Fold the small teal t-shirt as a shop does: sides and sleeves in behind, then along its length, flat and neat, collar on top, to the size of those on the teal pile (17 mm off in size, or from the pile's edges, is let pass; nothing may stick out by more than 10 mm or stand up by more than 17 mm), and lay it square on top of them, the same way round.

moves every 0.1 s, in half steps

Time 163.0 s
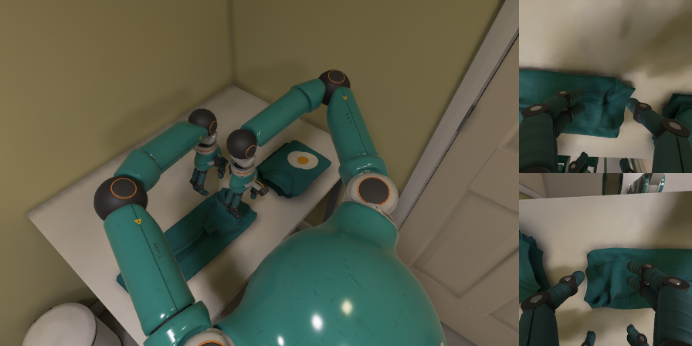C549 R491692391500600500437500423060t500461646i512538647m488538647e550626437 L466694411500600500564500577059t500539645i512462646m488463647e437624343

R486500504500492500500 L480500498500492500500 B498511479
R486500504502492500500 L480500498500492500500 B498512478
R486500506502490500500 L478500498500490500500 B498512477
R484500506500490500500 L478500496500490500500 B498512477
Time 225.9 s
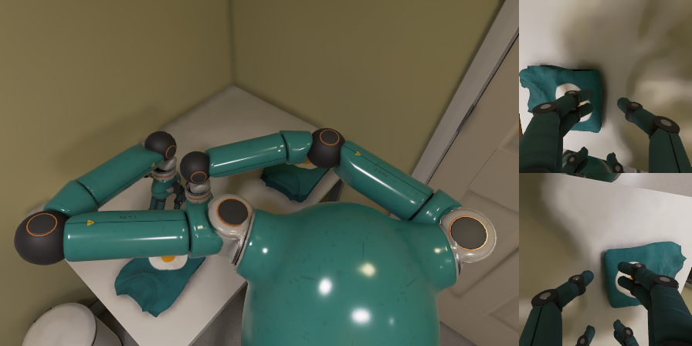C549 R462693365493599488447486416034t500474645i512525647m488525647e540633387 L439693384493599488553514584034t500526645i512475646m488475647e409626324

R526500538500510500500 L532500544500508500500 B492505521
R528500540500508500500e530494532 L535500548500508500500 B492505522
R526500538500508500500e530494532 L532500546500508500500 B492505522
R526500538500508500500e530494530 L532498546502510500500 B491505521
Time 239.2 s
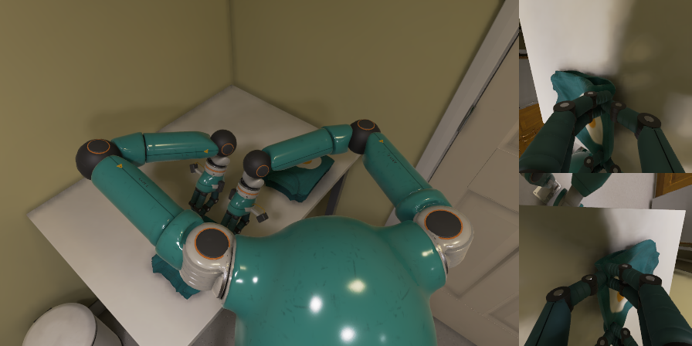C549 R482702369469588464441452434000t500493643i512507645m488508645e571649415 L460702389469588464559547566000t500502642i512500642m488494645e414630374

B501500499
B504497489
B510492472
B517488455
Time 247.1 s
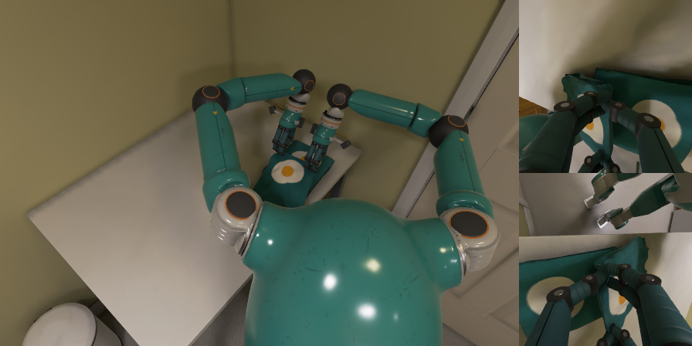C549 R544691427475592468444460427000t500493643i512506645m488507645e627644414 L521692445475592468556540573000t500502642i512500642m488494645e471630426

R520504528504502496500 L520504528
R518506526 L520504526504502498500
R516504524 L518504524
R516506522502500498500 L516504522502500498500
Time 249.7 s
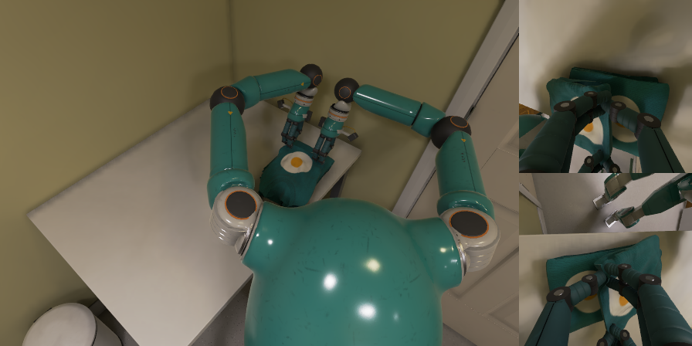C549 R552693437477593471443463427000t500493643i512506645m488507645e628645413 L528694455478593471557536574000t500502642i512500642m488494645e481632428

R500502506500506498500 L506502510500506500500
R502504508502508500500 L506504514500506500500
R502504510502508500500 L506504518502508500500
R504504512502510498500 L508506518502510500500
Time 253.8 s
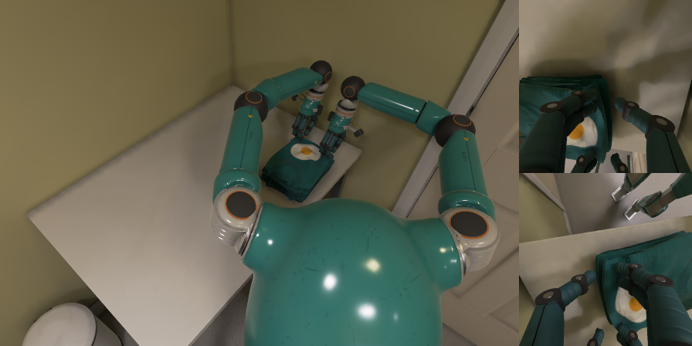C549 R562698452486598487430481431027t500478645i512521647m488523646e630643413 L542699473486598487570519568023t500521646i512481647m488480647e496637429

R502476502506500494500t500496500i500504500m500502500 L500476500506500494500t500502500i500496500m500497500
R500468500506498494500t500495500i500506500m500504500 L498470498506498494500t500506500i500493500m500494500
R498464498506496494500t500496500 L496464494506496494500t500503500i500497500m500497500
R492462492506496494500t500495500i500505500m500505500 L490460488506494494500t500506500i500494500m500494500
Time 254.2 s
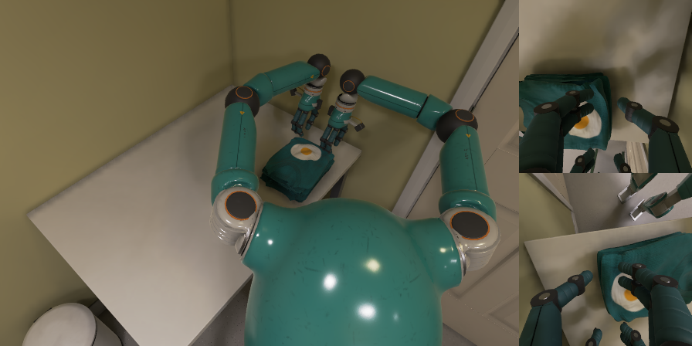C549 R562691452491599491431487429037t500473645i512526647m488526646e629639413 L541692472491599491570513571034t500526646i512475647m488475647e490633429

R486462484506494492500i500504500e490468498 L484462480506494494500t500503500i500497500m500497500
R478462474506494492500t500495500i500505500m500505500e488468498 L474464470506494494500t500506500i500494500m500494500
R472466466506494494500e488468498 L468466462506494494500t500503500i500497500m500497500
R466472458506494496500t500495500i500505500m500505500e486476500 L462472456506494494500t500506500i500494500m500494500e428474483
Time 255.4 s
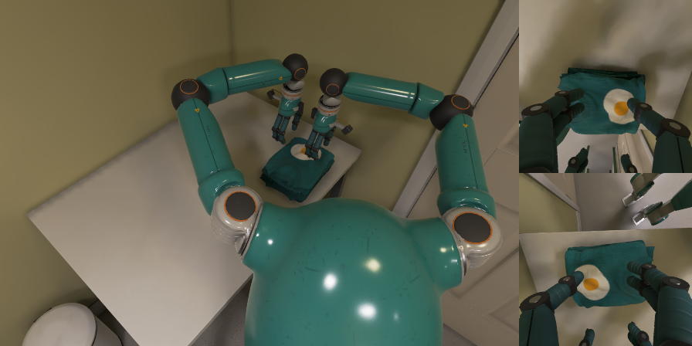C549 R548679435499600498437498422062t500460645i512538647m488538646e621628413 L525680453498600499563502578061t500540646i512462647m488462647e459622420

Re500500500
hold
Rt500498500i500502500m500502500 Lt500502500i500498500m500498500
R500502500 L500502500
R500504498t500496500i500504500m500504500 L498504500t500504500i500496500m500496500
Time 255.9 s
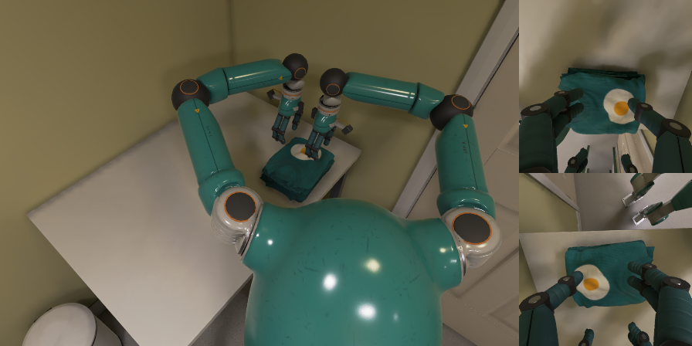C549 R548679435499600498438498422064t500459645i512540647m488539646e621628413 L525680453498600498563502578064t500541646i512460647m488460647e459622420

R500504498i500504500m500504500 L498506500t500503500
R502504498t500497500i500504500m500504500 L498506500t500504500i500496500m500496500
R502506498t500496500i500504500m500504500 L498506500i500496500m500496500
R502508498t500496500i500504500m500504500 L498508500t500504500i500496500m500496500
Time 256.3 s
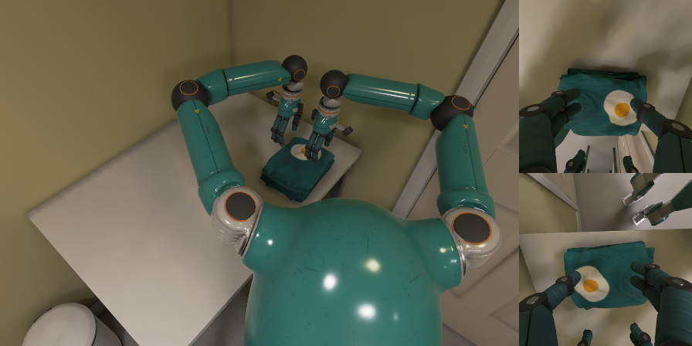C549 R549680434499600498438498422071t500456645i512543647m488543646e621628413 L525681453498600498563502578070t500545646i512457647m488457647e459623420

R500508498t500494500i500506500m500506500 L498508500t500504500i500496500m500496500
R500508496t500497500i500504500m500504500 L498508500t500504500i500496500m500496500
R502510496t500494500i500506500m500506500 L498510500t500505500i500495500m500495500
R502510498t500497500i500503500m500503500 L498512500
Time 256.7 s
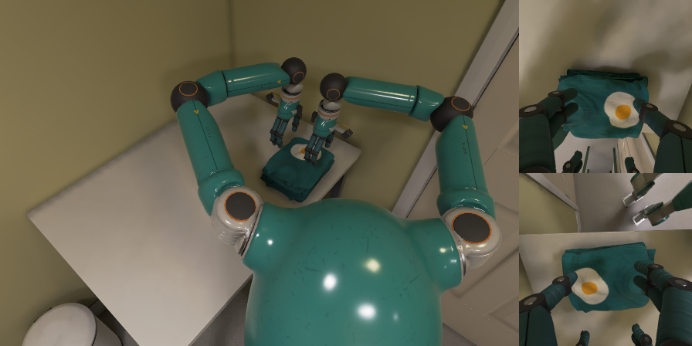C549 R549682433499600499438498422081t500451645i512548647m488548647e622629413 L524683453498600498563502578079t500549646i512453647m488453647e458624420

R502512498t500492500i500507500m500507500 L498512500t500506500i500494500m500494500
R500512496t500497500i500503500m500503500 L498512500t500503500i500496500m500496500
R500512498t500492500i500509500m500509500 L498512500500500498500t500506500i500493500m500493500
R500512498t500498500i500502500m500502500 L498512498t500503500i500497500m500497500
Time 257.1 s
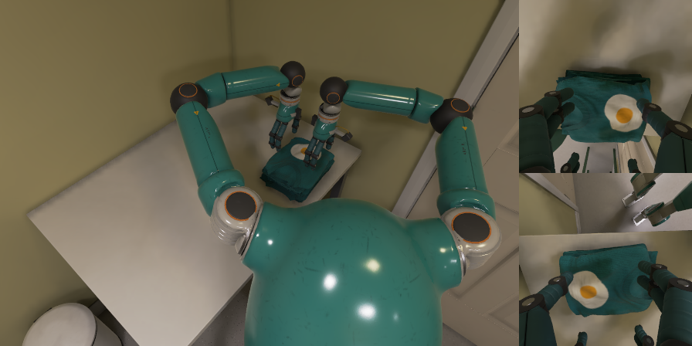C549 R549684433499600498438498422094t500444646i512555647m488555647e622631413 L524686453499600498563502578091t500555646i512446647m488446647e457625420

R500514498t500491500i500509500m500509500 L498514498t500507500i500493500m500493500
R502514500t500498500i500502500m500502500 L498514500t500503499i500497499m500497499
R502514500t500490500i500510500m500510500 L500514500t500508499i500492499m500492499
R500514498t500498500i500502500m500502500 L500514500t500503500i500497500m500497500
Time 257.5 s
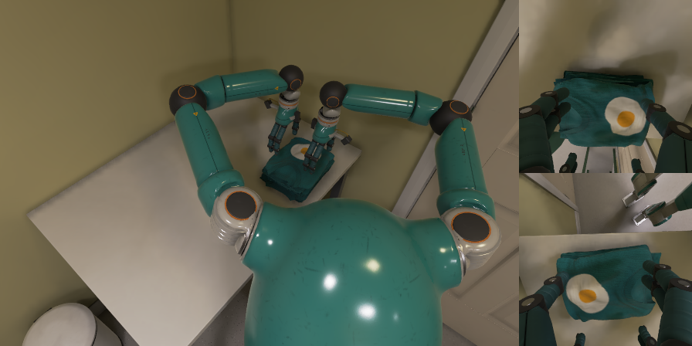C549 R549687433499600498438498422107t500437646i512562647m488562647e623632414 L524689452499600498563502578103t500561645i512440647m488441647e457626420

R500514498t500491500i500509500m500509500 L500516500t500507500i500493500m500493500
R500514500 L500514502502500500500
R500516500e500500500 L500514500
R500516500 L500516500
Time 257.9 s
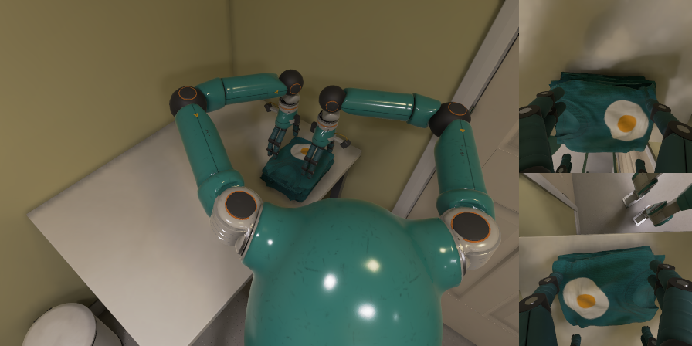C549 R549691433499600498438498422125t500429646i512570647m488570647e623634414 L524692452499600499563501578116t500567645i512434647m488434647e457628420

R500516500 L500518500
R500518500 L500518500
R500516500 L500516500
R500514500 L500514500
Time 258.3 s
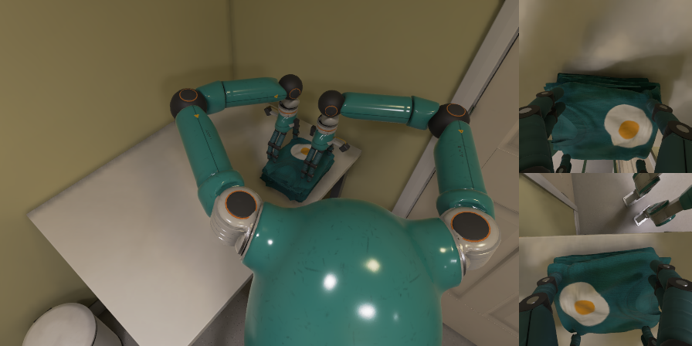C549 R549694433499600498438498422126t500428646i512571647m488571647e623635414 L524696452499600499563501578117t500568645i512434647m488434647e457630421

R500514500 L500514500
R500514500 L500514500
R500514500 L500514500
R500512500 L500512500
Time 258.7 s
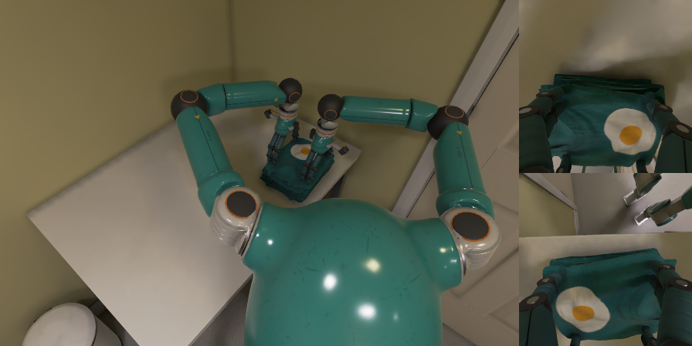C549 R549697433499600499438498422126t500428646i512571647m488571647e623637414 L524698452499600499563501578117t500568645i512434647m488434647e457631421

R500510500t500501500 L500510500
R500510500t500505501i500498501m500497501 L500510500
Rt500507502i500496501m500495501
hold
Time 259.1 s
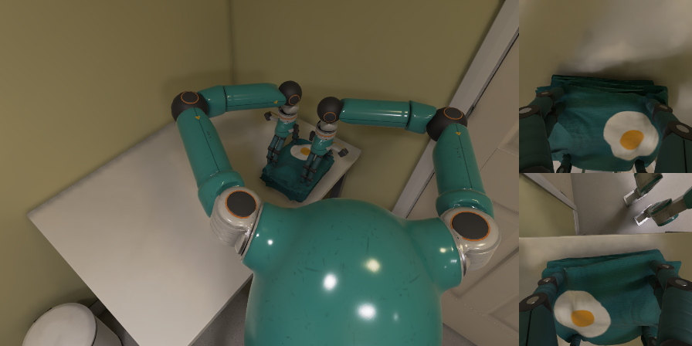C549 R549699433499600498438498422121t500431646i512569648m488569647e623638414 L524701452499600499563501578117t500568645i512434647m488434647e457632421

hold
Rt500501500m500499500
Rt500499500i500501500m500501500
R500502500t500499499i500501499
R500504500t500499499 L500504500
R500506500t500499499i500501499m500501499 L500506500
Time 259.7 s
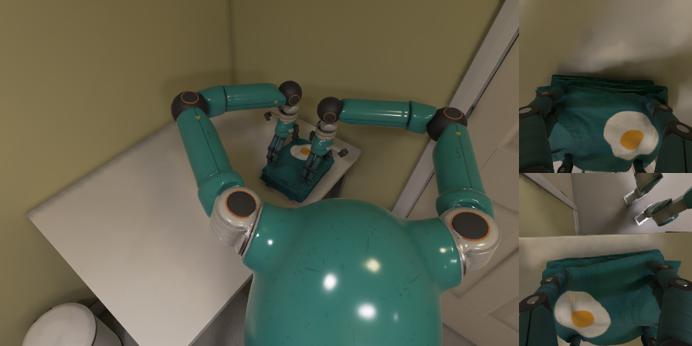C549 R549699433499600499438498422118t500433647i512568647m488567648e623638414 L524701452499600499563501578117t500568645i512434647m488434647e457632421

Rm500500499
hold
hold
R500494500 L500494500
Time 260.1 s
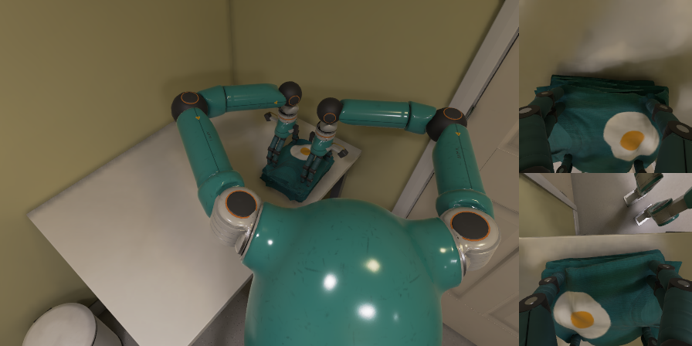C549 R549700432499600499438498422119t500432646i512569647m488567647e623638414 L524701452499600499563501578117t500568645i512434647m488433647e457632421

R500486500 L500484500
R500480500 L500478500
R500478500 L500476500
R500476500t500497500i500502500m500503500 L500476502e500482496
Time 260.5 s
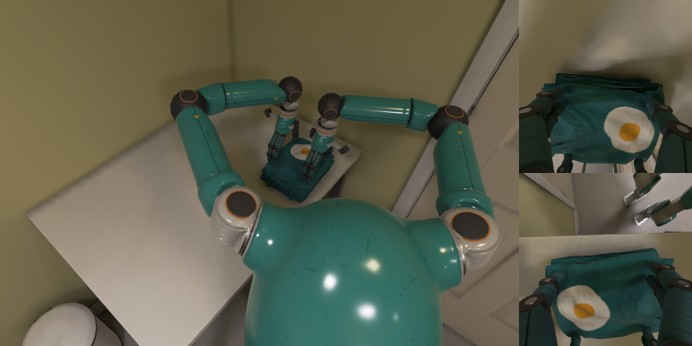C549 R549695432499600498438498422119t500432646i512569647m488567647e623637414 L524696452499600499563501578117t500568645i512434647m488434647e456631421

R500476500 L500478500t500497500i500502500m500503500
R504476496 L504482498t500495501i500503501m500503501
R510478490500500498500 L510484496t500496500i500503500m500503500
R518478478 L522484492498500500500t500496501i500503501m500503501
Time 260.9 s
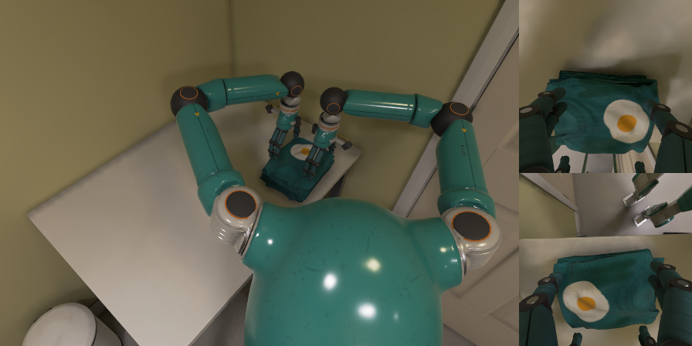C549 R551690431499600499438499422125t500429646i512571647m488570647e624634414 L525692452499600499563501578110t500563646i512436647m488437647e457628421

R524480468 L530488488t500490502i500509502m500508502
R526482464 L532492488t500498500i500504500m500503500
R526486464 L534494488500500502500t500499499m500506499
R524490468 L534500486i500501498m500500498
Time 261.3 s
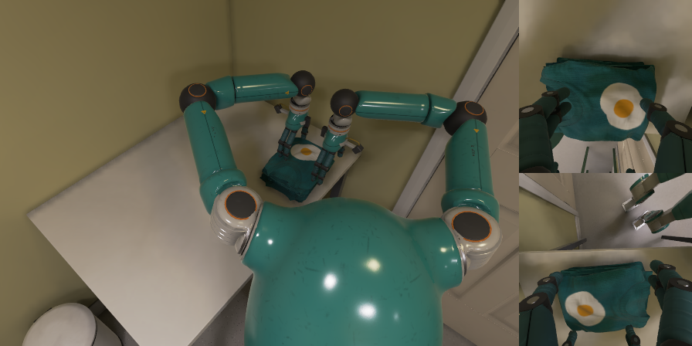C549 R555687424499600499438499422125t500429646i512571647m488570647e630631411 L531691449498600498563502578100t500559646i512442648m488442648e462627423

R522492470 L534506486t500496499i500502499m500502499
R518494472 L532510488498500500500t500497500i500504500m500504500
R514494476e518490494 L526512490t500496500i500505500m500505500
R510496482500500500500e514486492 L516516494t500497500i500505500m500505500
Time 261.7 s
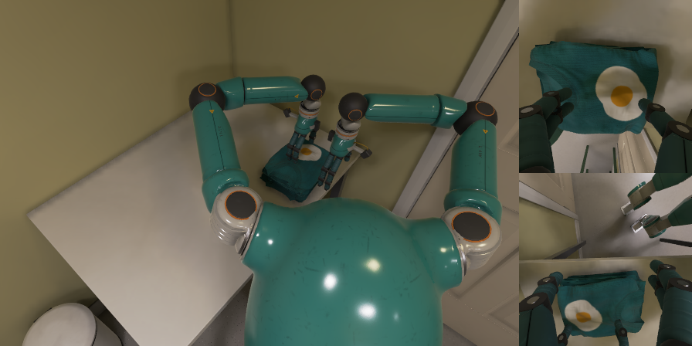C549 R560685418499600499438499422125t500429646i512571647m488570647e635630409 L538692446498600497563503578094t500556646i512445647m488446647e468628425

R508498488e512492494 L506516498i500505500m500504500
R506498492e506502498 L502516500t500498500
R504500494e506500498 L502518500t500497500
R502500496e504496498 L502520500t500499500i500502500m500502500
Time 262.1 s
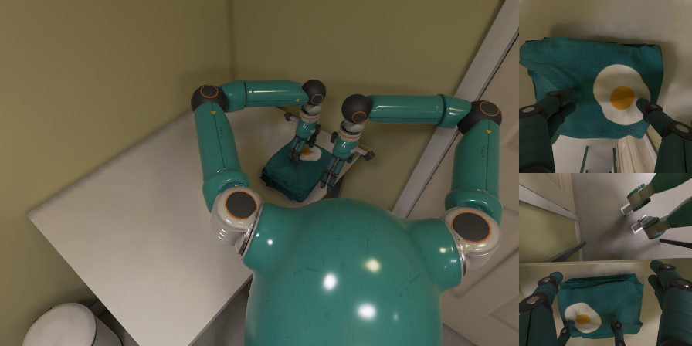C549 R561685416499600499438499422125t500429646i512571647m488570647e637629408 L539697446498600497563503578087t500553646i512449647m488449647e469630425

R502500498e502502500 L500520500t500494500i500506500m500506500
R502500498e502504500 L498518500t500499500i500501500m500501500
L500516500t500495500i500504500m500504500
L500510500t500496500i500503500m500503500
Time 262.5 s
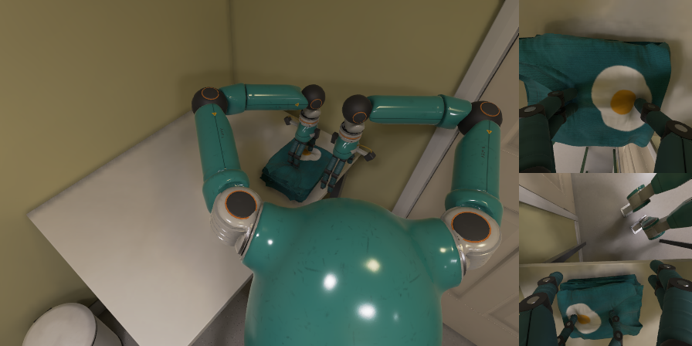C549 R561685415499600499438499422125t500429646i512571647m488570647e637629408 L539700446498600497563503578080t500550646i512453647m488453647e469632426

Lt500497500m500502500
Lm500502500
hold
hold
Lt500499500
Li500502500m500501500
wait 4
L500494500
L500486500
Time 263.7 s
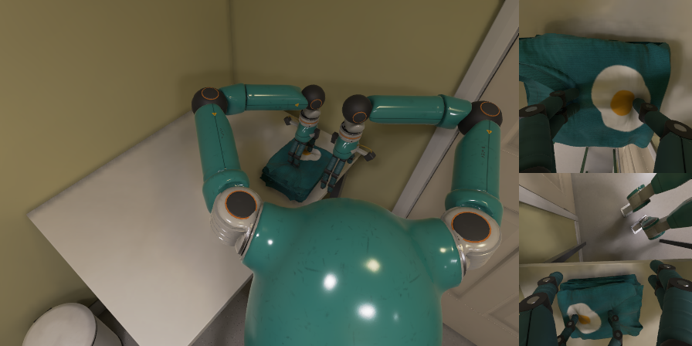C549 R561685415499600499438499422125t500429646i512571647m488570647e637629408 L539700446498600497563503578076t500548645i512455647m488455647e469632426

L500480500
L500478500e502484498
L500480500t500503500i500495500m500496500e502482496
R500500500 L500482500t500501500i500498500m500499500
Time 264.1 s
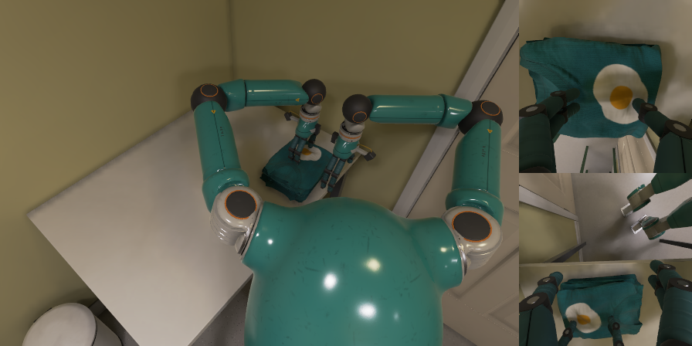C549 R561685415499600499438499422125t500429646i512571647m488570647e637628408 L539695446498600497563503578076t500548646i512455647m488455647e469628425

L502488504t500499500m500499500
L508486510500498500500t500495500i500504500m500504500
L512492514t500493500
L514494518t500497500i500503500m500503500
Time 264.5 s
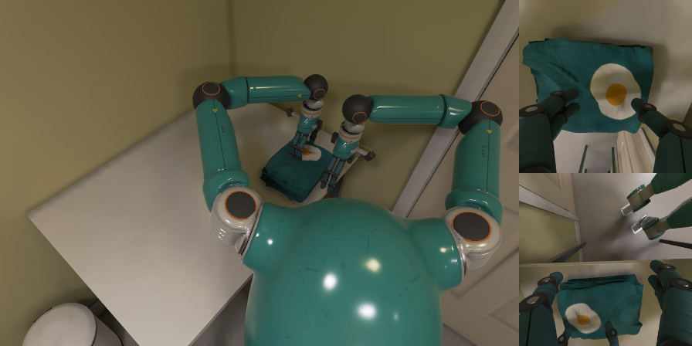C549 R561685415499600499438499422125t500429646i512571647m488570647e637629408 L541693448498600497562503579072t500545646i512456647m488456647e471628425

L512500518t500496500i500505500m500505500
L510506516t500494500i500506500m500506500
L508514512t500497500i500503500m500503500
L508518510t500497500i500502500m500502500
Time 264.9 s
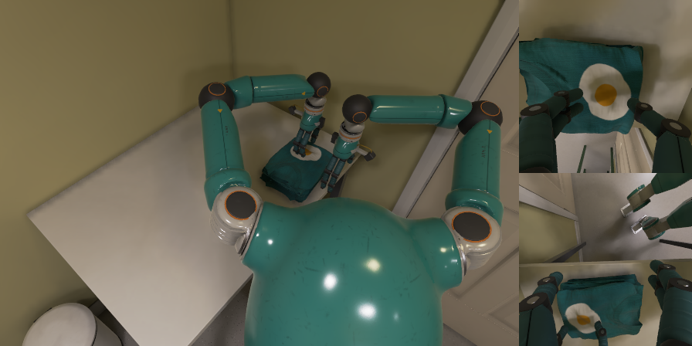C549 R561685415499600499438499422125t500429646i512571647m488570647e637629408 L543694452498600497562503579062t500539646i512461647m488461647e474629426

L504520506498500500500t500489498i500509499m500509499
L500518502t500498500i500503500m500503500
L500518500t500494499i500505499m500505499
L502518500t500504500i500498500m500498500
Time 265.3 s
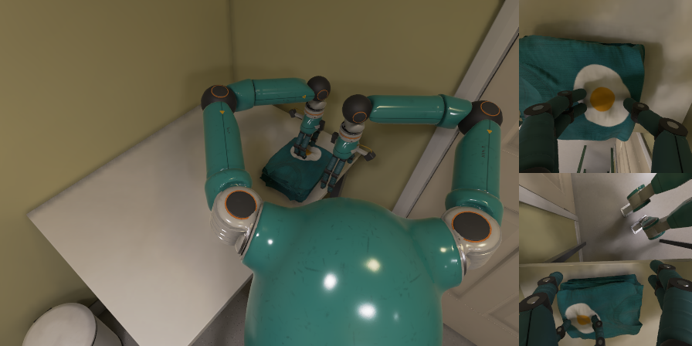C549 R561685415499600499438499422125t500429646i512571647m488570647e637629408 L543698452498600496562504579052t500534645i512465646m488465646e475631427

L500516500t500503500
L500514500t500504501
hold
hold
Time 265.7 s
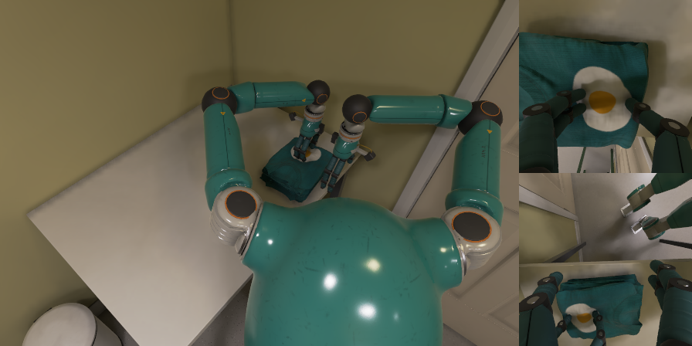C549 R561685415499600499438499422125t500429646i512571647m488570647e637629408 L544701452498600496562504579056t500537645i512464646m488464646e475633427

L500502500
Li500498501
Lm500498501
L500498500t500501500
L500490500
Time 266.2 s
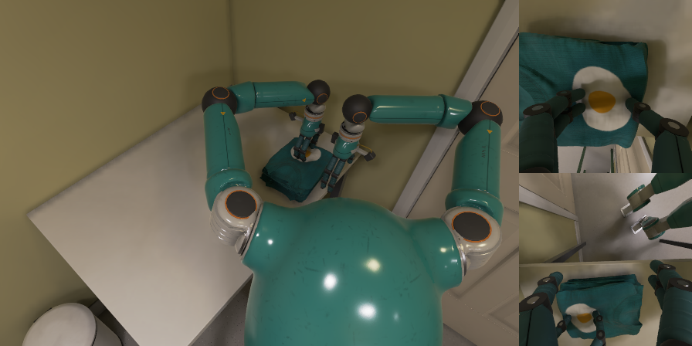C549 R561685415499600499438499422125t500429646i512571647m488570647e637629408 L544701452498600496562504579057t500537646i512464647m488463647e475632427

L500484500
L500478500
L500476500m500501500
L500476500i500501500
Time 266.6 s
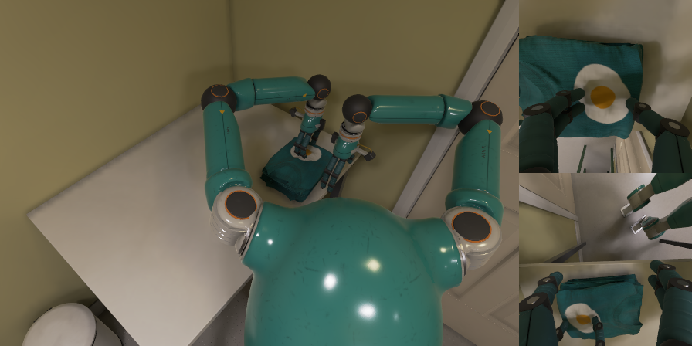C549 R561685415499600499438499422125t500429646i512571647m488570647e637629408 L544696452498600496562504578058t500538646i512463647m488463647e475630427

L498476500
L498474500
L498476500t500504500i500496500m500496500
L496476500502500500500
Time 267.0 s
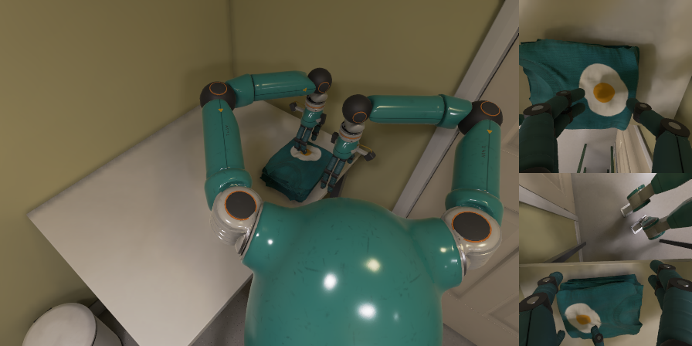C549 R561685415499600499438499422125t500429646i512571647m488570647e637629408 L543690452498600497562504579061t500540646i512462647m488462647e475628426

L492478498t500507500i500492500m500492500
L486478498
L478478498t500507500i500493500m500493500
L472478498502500498500t500506500i500494500m500494500
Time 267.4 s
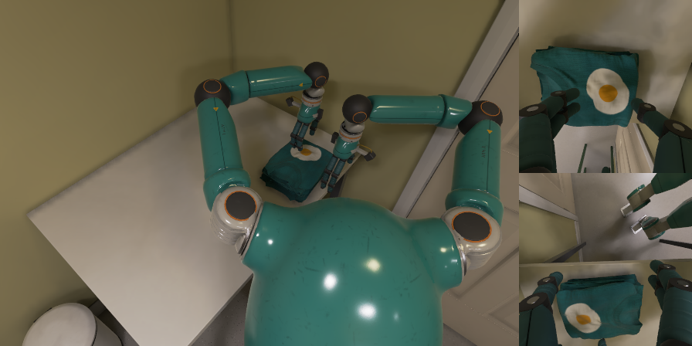C549 R561685415499600499438499422125t500429646i512571647m488570647e637629408 L540686452498600497562503579073t500545646i512455647m488455647e472626425

L466480498t500507500i500493500m500493500
L462482498t500507500i500493500m500493500
L460484498t500507500i500493499m500493499
L456484498502500500500t500507500i500493499m500493499
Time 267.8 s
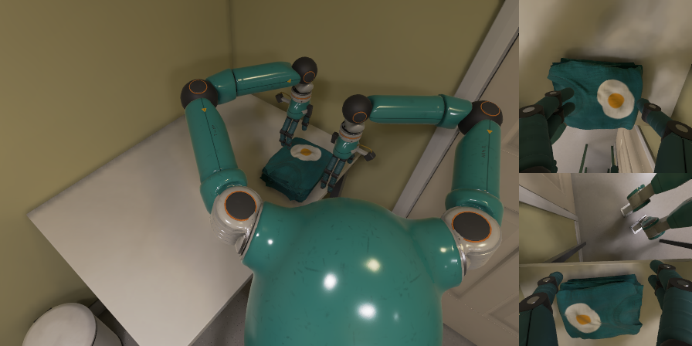C549 R561685415499600499438499422125t500429646i512571647m488570647e637629408 L531681452499600499562502579091t500555646i512447647m488447647e464624422

L454486496t500506500i500494500m500494500
L454488496t500506500i500494500m500494500e458490478
L456490498500502498500e464492480
L458490498t500505500i500495500m500495500e464496480
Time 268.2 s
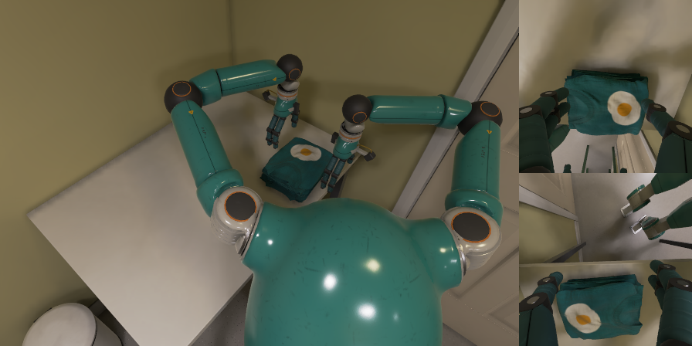C549 R561685415499600499438499422125t500429646i512571647m488570647e637629408 L521679451500600500562500578104t500561646i512440647m488440647e455622418

L462492498t500505500i500494500m500494500e466496480
L466494498t500505500
L476496498
L488498500
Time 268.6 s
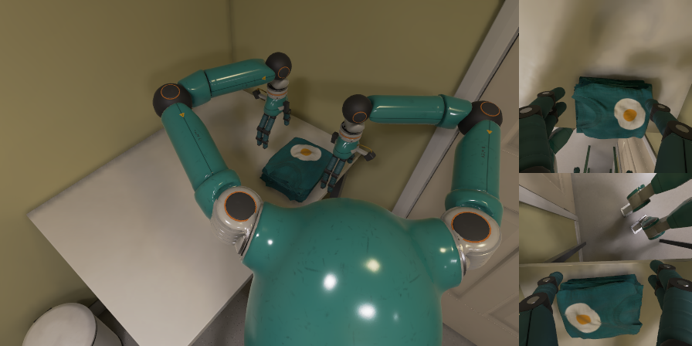C549 R561685415499600499438499422125t500429646i512571647m488570647e637629408 L515677451500600500562500578114t500566646i512435647m488435647e449622414

hold
hold
L500500500502500500500
hold
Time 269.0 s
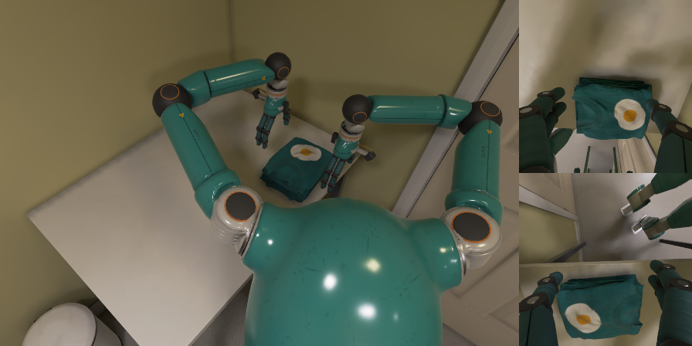C549 R561685415499600499438499422125t500429646i512571647m488570647e637629408 L514677451500600500563500578115t500567646i512435647m488435647e449622414

hold
R496500506t500501500i500499500m500499500 L504500500t500497500i500501500m500501500
R492500512t500506501i500496501m500495501 L506502500t500493501i500505501m500504501
R490500514t500503500i500499500m500499500 L508502502t500498500i500501500m500501500
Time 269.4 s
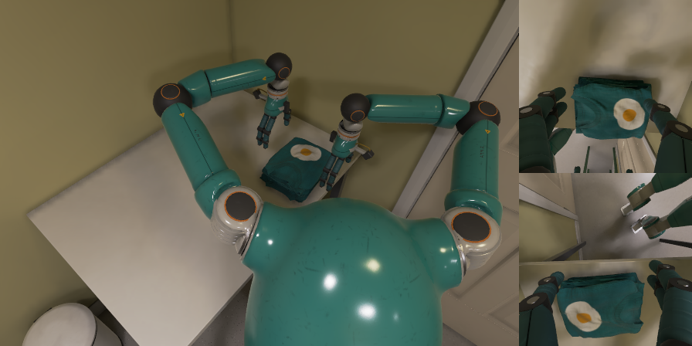C549 R560685417499600499438499422120t500432646i512569647m488568647e636629409 L515678451500600500562500578109t500563646i512437647m488437647e449622414

R488500514t500508502i500494502m500494502 L510504502498500500500t500493501i500505501m500505501
R486500516t500500499i500499499m500498499 L510504502t500500499i500501499m500501499
R488500518t500501499i500497499m500497499 L510504502t500498500i500502500m500502500
R488500518t500500498m500498499 L510504502500498502500t500490501i500509501m500509501
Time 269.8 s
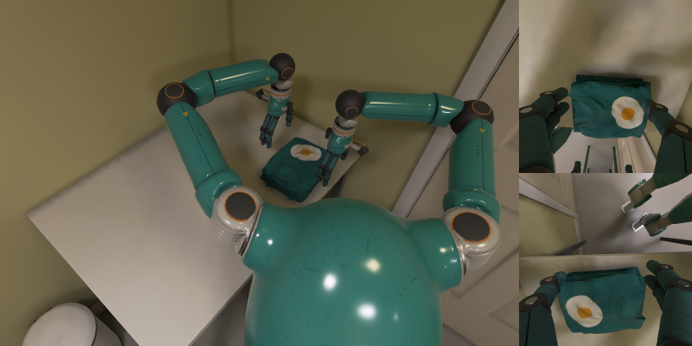C549 R558685420499600499438499422114t500434646i512566647m488565647e633629410 L517678451500600499562500578105t500561646i512439647m488439647e451622416

R486502518t500502499i500497499m500496499 L510506500t500498500i500504500m500504500
R486502518t500503500i500496500m500495500 L510506500t500499499
R486502518498500502500t500507500i500495500m500495500 L510508502t500501499i500502499m500502499
R486502518t500503500i500495500m500494500 L510508502
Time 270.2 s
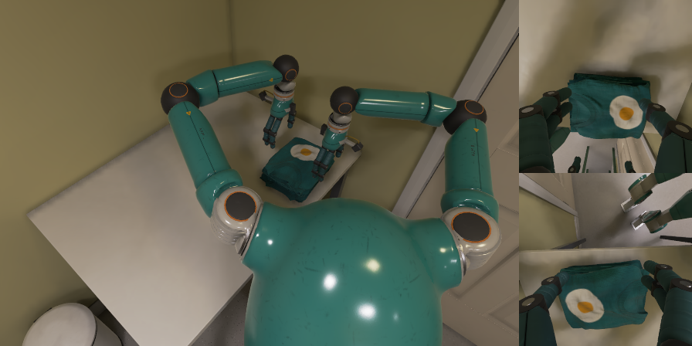C549 R554685424499600498438497422104t500439646i512561647m488559646e630630411 L520680452499600499562501579095t500557646i512445647m488445647e453622417

R486502516t500506500i500491500 L510508502498500500500t500497500i500503500m500503500
R488502516t500507500i500495500m500495500 L510510502t500496500i500504500m500504500
R488502516t500509500i500495500m500494500 L510510502t500495500i500504500m500504500
R488502516t500508500i500495500m500494500 L510512502t500497500i500504500m500504500
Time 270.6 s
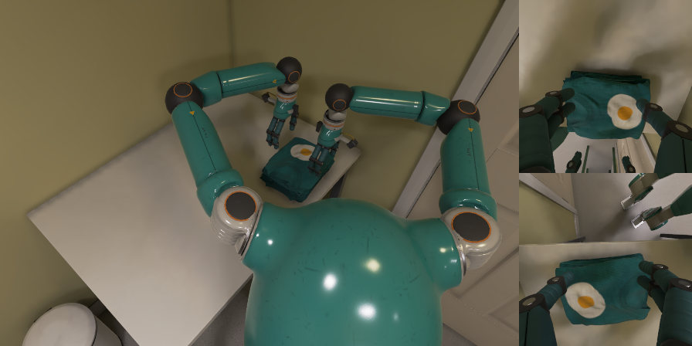C549 R552686428498600498438497422091t500446646i512555647m488554646e627631412 L522682452499600499562502579088t500553646i512448647m488448647e455623418

R488502516500498500500t500507500i500491500m500494500 L508512502t500494500i500504500m500504500
R490504514t500506500i500495500m500494500 L508512500498500502500t500492500i500504500m500504500
R492504512t500506500i500495500m500494500 L508512500t500491500i500508500m500508500
R492504510t500506500i500495500m500495500 L506514502t500492500i500504500m500504500
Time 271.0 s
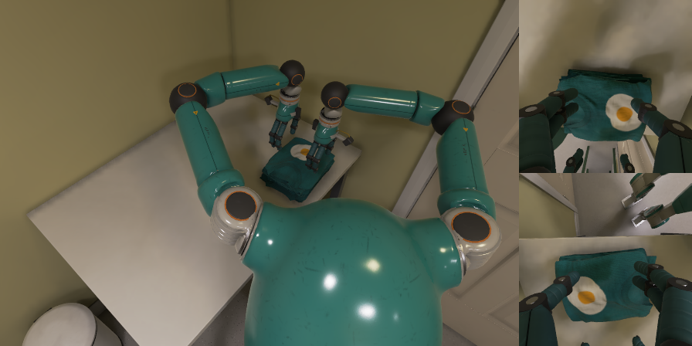C549 R550686431499600498438497421075t500455646i512547646m488546646e624632413 L524685452498600498562503579073t500544646i512455647m488455647e457625420

R492506510500500502500t500506500i500491500m500495500 L504514502t500494500i500508500m500508500
R494506508t500506500i500495500m500495500 L504514500t500495500i500505500m500505500
R496504506t500504500i500492500m500491500 L504514500t500496500i500508500m500508500
R496504504t500504500i500495500m500495500 L504514500498498500500t500496500i500505500m500505500
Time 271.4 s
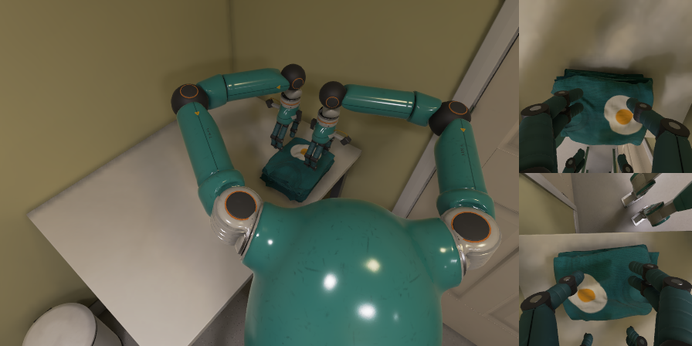C549 R548688433498600498438497421061t500461646i512539646m488539646e622633414 L525688452498600497562503579060t500538646i512462647m488461647e458626421

R498506502498500500500t500505500i500495500m500495500 L502514500t500495500i500505500m500505500
R500508502t500505500i500495500m500495500e500500500 L500514500i500505500m500505500
R500510500i500495500e500500500 L500514500500500502500t500494499i500505499m500505499
R500514500t500506499m500496500e500500500 L500516500t500488497i500510498m500510498
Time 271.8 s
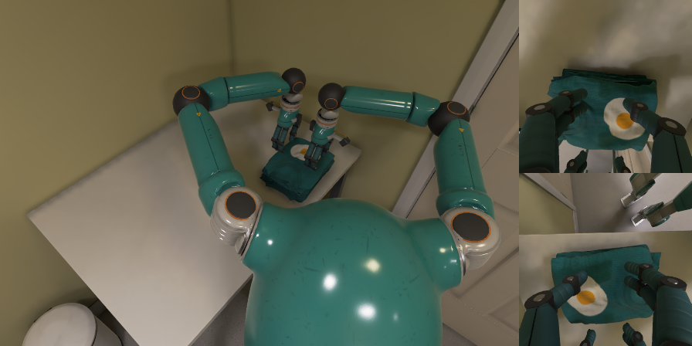C549 R548689433498600497438496421052t500465646i512535647m488534646e622633414 L525691452498600497561504579051t500534646i512467647m488466647e459628421

R500518500t500511498i500492499m500493499e502504500 L500516502t500499500i500501500m500502500
R500518500t500500499i500499500m500499500e500514502 L500518500t500503501
R498520500t500497500e500514502 L500520500m500497501
R500518500t500494501 L500516500
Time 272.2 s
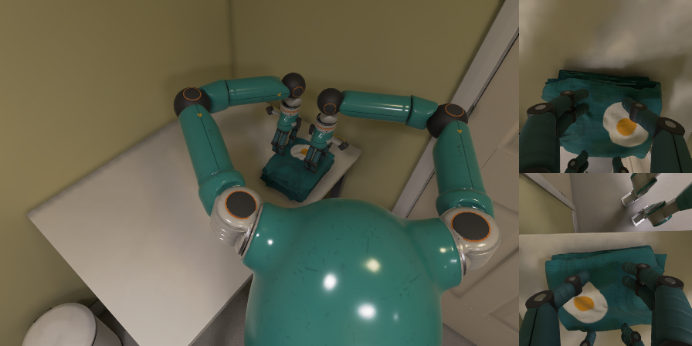C549 R548694433498600497438496421046t500468645i512531646m488532646e622635414 L525695452497600497561504579047t500533646i512468647m488469647e459629422

R500516500 L500516500t500501500
R500514500 L500516500
R500516500 L500516500
R500514500 L500514500
